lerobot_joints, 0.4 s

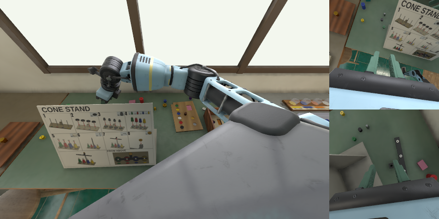R joints 99 14 -77 76 -110 67 13, 624 18 973, 34 37 -87, 74 -68 0, 46. L joints 136 86 -92 130 -85 77 20, 417 347 1124, 46 -22 -86, -43 -90 0, 26. Torso joints 452. Base. Head -30 50. Camera 154 -38 1362, 56 -32 -77, -50 -87 0
{"right_j1.pos": 99.0, "right_j2.pos": 14.4, "right_j3.pos": -77.1, "right_j4.pos": 75.8, "right_j5.pos": -110.2, "right_j6.pos": 67.4, "right_j7.pos": 12.6, "right_grip.pos": 42, "left_j1.pos": 136.2, "left_j2.pos": 86.2, "left_j3.pos": -92.4, "left_j4.pos": 129.9, "left_j5.pos": -84.5, "left_j6.pos": 77.4, "left_j7.pos": 20.4, "left_grip.pos": 24, "t1.pos": 452.0, "forward.pos": 0.0, "left.pos": 0.0, "turn_left.pos": 0.0, "pan.pos": -30.1, "tilt.pos": 50.0}

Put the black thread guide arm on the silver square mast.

{"right_j1.pos": 99.0, "right_j2.pos": 14.5, "right_j3.pos": -77.1, "right_j4.pos": 75.9, "right_j5.pos": -110.2, "right_j6.pos": 67.3, "right_j7.pos": 12.7, "right_grip.pos": 42, "left_j1.pos": 136.2, "left_j2.pos": 86.1, "left_j3.pos": -92.4, "left_j4.pos": 129.9, "left_j5.pos": -84.5, "left_j6.pos": 77.5, "left_j7.pos": 20.4, "left_grip.pos": 24, "t1.pos": 452.0, "forward.pos": 0.0, "left.pos": 0.0, "turn_left.pos": 0.8, "pan.pos": -30.0, "tilt.pos": 50.0}
